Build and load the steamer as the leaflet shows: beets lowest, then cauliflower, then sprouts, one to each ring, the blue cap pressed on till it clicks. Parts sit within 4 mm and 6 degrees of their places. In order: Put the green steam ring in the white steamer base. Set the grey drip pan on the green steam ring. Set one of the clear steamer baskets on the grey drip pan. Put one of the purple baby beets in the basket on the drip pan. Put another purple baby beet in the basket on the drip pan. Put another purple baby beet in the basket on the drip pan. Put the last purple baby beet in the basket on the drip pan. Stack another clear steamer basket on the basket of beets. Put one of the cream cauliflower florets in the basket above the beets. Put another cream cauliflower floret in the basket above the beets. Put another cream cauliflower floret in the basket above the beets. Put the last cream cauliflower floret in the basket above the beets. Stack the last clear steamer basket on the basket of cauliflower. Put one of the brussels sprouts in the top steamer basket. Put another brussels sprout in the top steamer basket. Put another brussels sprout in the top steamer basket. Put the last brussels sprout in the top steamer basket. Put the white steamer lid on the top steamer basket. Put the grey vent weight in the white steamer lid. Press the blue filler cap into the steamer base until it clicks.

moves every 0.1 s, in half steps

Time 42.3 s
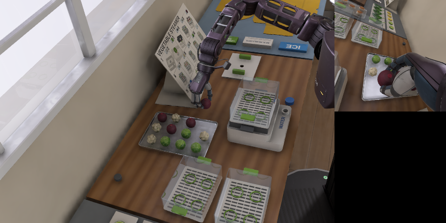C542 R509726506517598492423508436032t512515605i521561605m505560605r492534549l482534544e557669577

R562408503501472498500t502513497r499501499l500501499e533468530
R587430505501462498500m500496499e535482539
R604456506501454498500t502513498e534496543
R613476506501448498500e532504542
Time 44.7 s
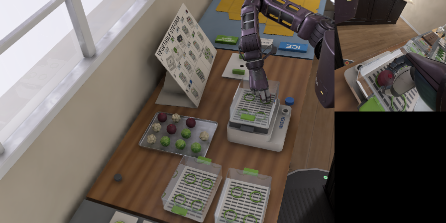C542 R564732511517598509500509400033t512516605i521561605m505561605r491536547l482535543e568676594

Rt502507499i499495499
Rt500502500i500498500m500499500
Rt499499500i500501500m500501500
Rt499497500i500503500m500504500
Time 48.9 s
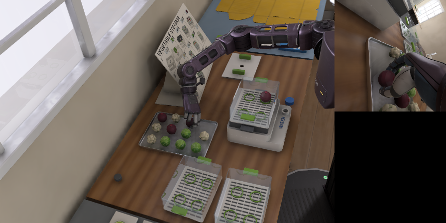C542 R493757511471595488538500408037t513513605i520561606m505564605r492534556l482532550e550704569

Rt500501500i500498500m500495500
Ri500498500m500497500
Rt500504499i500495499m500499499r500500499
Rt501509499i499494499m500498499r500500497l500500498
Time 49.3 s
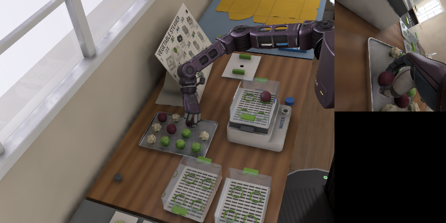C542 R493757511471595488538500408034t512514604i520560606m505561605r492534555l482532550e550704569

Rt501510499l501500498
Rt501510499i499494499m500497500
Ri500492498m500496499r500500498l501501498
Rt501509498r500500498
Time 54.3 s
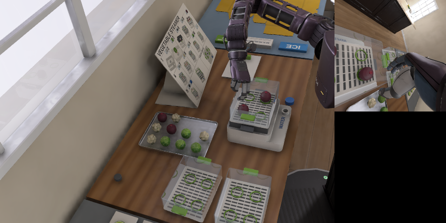C542 R537714498472595491529500404045t512510604i520568606m505568605r492534554l482532550e562672586

R395530530502556496500e494502493
R394536532500556496500e490506489
R394538532500556496500
R394538532500558496500
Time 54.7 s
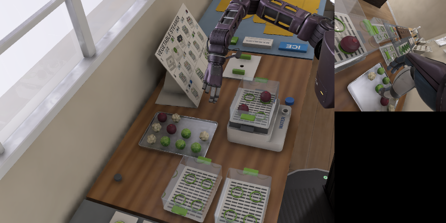C542 R513721506475597503486500401045t512510604i520568606m505568605r492534555l482533550e560672583

R395538530500556496500
R392536531499556497500e476508465
R394536532499556497500e473510458
R393536534499558497500e468516449
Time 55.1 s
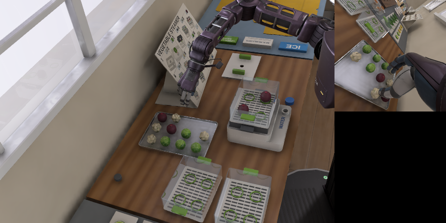C542 R494727512481598510453500412045t512510604i520568606m505568605r492534555l482533550e555675576

R393538534498556499500e468524444
R399542532498554499500e468532438
R401550531498552499500e465546426
R422558523497542501500e471552433
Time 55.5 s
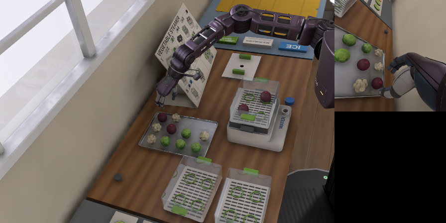C542 R472736519489598514423501437045t512510604i520568606m505568605r492534555l482533550e548681562

R456570511499524502500e483550453
R485558504501510503500e494538480
R497530501
R503508499
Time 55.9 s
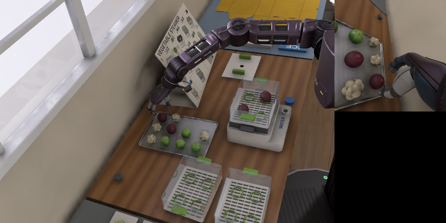C542 R464748522492599515413500450045t512510604i520568606m505568605r492534555l482533550e546689556

hold
hold
R501520498
R501540498
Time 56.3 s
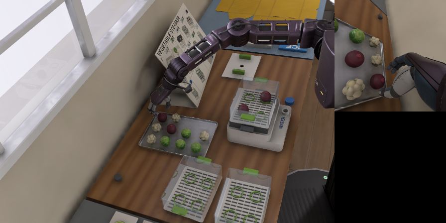C542 R464749522491598515413500450045t512510604i520568606m505568605r492534555l482533550e545690556

R501548498
R501538498
R503522497
hold
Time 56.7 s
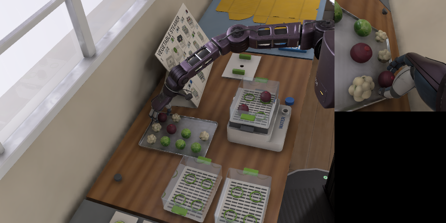C542 R464757522491598515414500450045t512510604i520568606m505568605r492534555l482533550e545695555

hold
hold
R501498498t500510500i500490500m500490501
Rt500505500i500498500m500498500
Ri500496500m500497500
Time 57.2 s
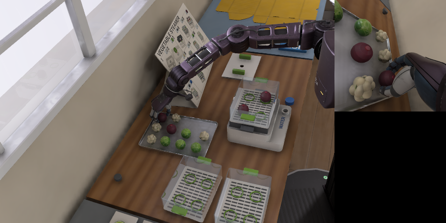C542 R464757522491598515414500450036t512515605i520563606m505563606r492534555l482533550e545695555

Rt500502499i500498499m500499499
Rt501506499i499494499m500495499r500500499l500500499
Rt501511498i499493499m500493499r500500497l501500498
Rt501513498
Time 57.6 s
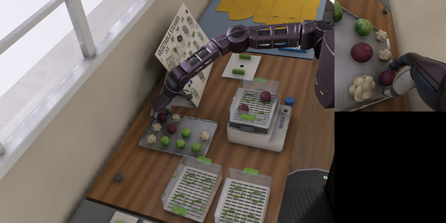C542 R464758522491598515414500450035t513515604i520562605m505562605r492534554l482533549e545695555

Ri500494499l501500498
Ri500493499r500500498l500500498
Rm500494498r500500498l500500498
Rr499500498l500500498
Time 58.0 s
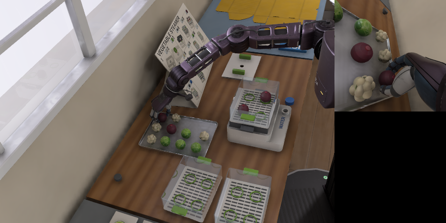C542 R464758522491598515414500450033t513516604i521562605m505562605r492534552l483533547e545695555

R503484497
R507456499500498500500t500512498i499494499m500495499r500500498l500501498
R525436498500488500500e512450538
R556428496500474500500e521438566
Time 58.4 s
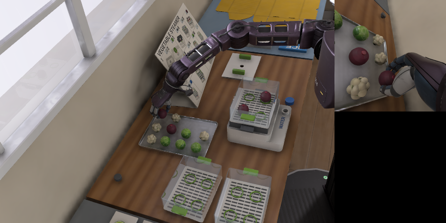C542 R465750522491598515415500447033t513516604i521561605m505562605r492534549l482533544e546690558

R583434495500462500500r500501498l500501499e533442584
R599442493500456500500e540454588
R604452493499452497500e543468580
R604454491499452497500
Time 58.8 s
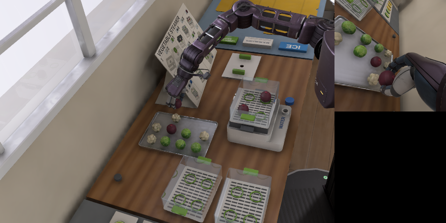C542 R483738521486598512434500425033t512516604i521561605m505562605r492535548l482534543e553680575

R604454491501450498500
R606452492501450498500t501512498r499501499l500501499
R605454494499450497500
R604454493499452497500e541494546
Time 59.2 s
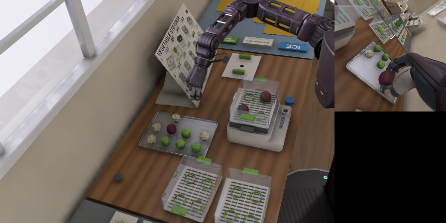C542 R504729520483598506464500407033t512516604i521561605m505562605r491535547l482535543e562677588

R604454493501452498500e538490538
R604454491501450498500e536490533
R604454491499450497500e533494530
R604454493499450497500e530498526
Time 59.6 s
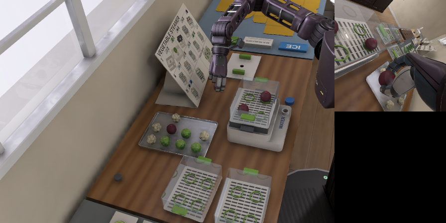C542 R523721519482598502493500400033t513516604i521561605m505562605r491536547l482535543e570675595

R604454493501450498500e526494520
R604456493501450498500e523492517
R591482492501456498500
R566532494501468498500
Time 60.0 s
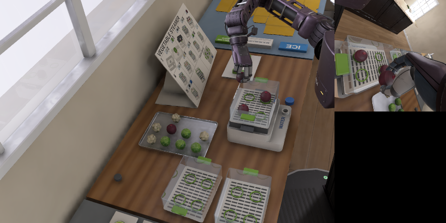C542 R544712518482598495527500404033t513516604i521561605m505562605r491536547l482535543e575674599

R539566495499480497500
R519576497
R505558498
R502528496
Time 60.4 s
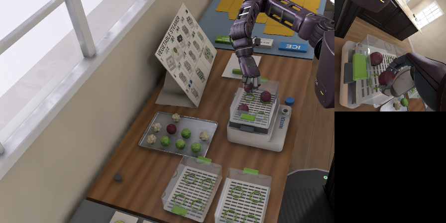C542 R551726518484598493538500408033t513516604i521561605m505562605r491536547l482535543e574681600

R502506496
hold
hold
R501512498e502496501
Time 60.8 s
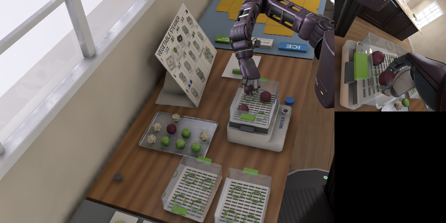C542 R551726517484598493538500408033t513516604i521561605m505562605r491536547l482535543e574682600

R501524498e500504500
R501528498
R501522498
R501512498
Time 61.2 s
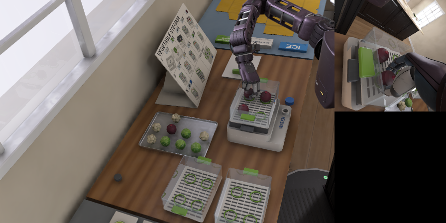C542 R551731517484598493538500408033t513516604i521561605m505562605r491536547l482535543e574683600

hold
hold
hold
Rt501506499i499497499m500497499
Rt500499500i500499500m500499500
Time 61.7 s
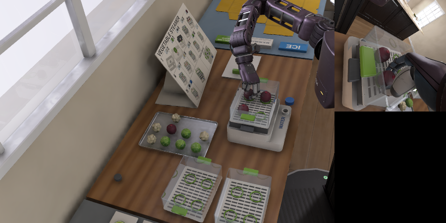C542 R551732517484598493538500408033t513516604i520562605m505562605r491536547l482535543e574683600

Rt500498500i500502500m500502500
Rt500496500i500504500m500505500
Rt500496500i500507500m500506500r500500501l500500501
Rr500499505l501497503
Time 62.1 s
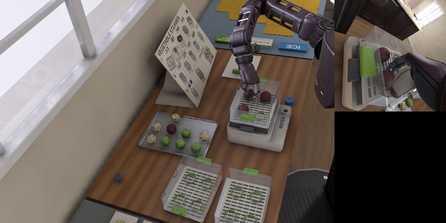C542 R551732517484598493538500408041t513512604i520566605m505566605r491536547l481535543e574683600

Rt500498500i500503500r500499504l500499504
Rl501499505
R501484498i499499500r501498503l500500504
R501456498
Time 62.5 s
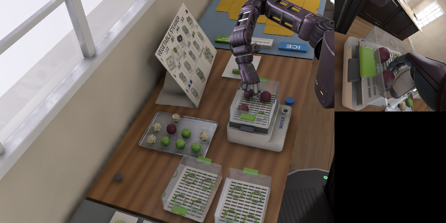C542 R551731517484598493538500408046t513510604i520569605m505568605r491534552l482533548e574683600

R499426497r500499503l500499502
R493406495501504498500e504458495
R468422493498516495500e495464487
R429466487494532489500r500501501e480484480
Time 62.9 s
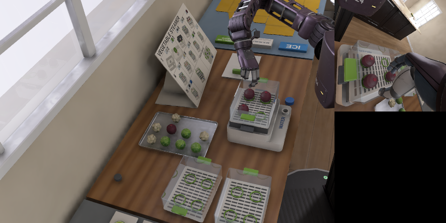C542 R548715517485599493534499406046t513510604i520568605m505568605r492533554l482533550e574676599

R402512483491544485500e469504476
R392532481491548485500
R394536482490550487500
R396538483488550488500
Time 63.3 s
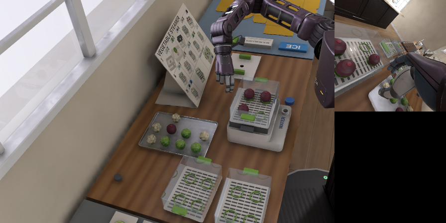C542 R527719513494599490502491400046t513510604i520568605m505568605r492534555l482532550e567678593

R394540484485550489500e466518468
R394540484486550492500
R394538482485550494500
R396538483485550495500
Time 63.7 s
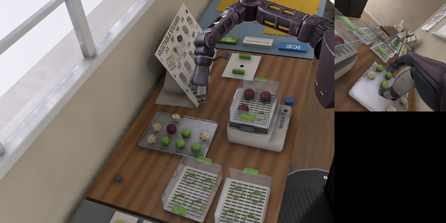C542 R508725510497599483470483406046t513510604i520568605m505568605r492534555l482532550e560682586

R397538486484550497500
R395540485482552496500e468524453
R401546483483550499500e465522445
R407552483484546502500e468532444
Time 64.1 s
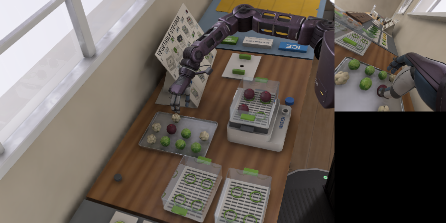C542 R484735506493596472436474428046t513510604i520568605m505568605r492534555l482532550e553687575

R429560488488536503500e474540454
R459570493493522501500e488546468
R486556496e493536482
R499530497
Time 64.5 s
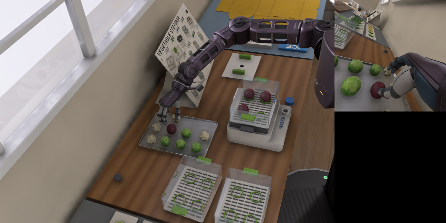C542 R473747504488594467425470442046t513510604i520568605m505568605r492534555l482532550e549696568

R501508498
hold
hold
R503520499
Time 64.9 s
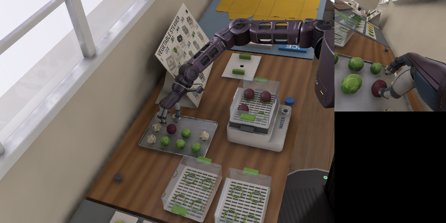C542 R473748504487594468425469442046t513510604i520568605m505568605r492534555l482532550e549696568

R503540499
R503546499
R501538498
R502522496
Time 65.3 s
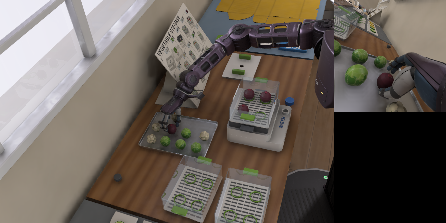C542 R473756505487594468425470442046t513510604i520568605m505568605r492534555l482532550e549703567

R503508497
hold
hold
R501498498t500506500i500495500m500494500
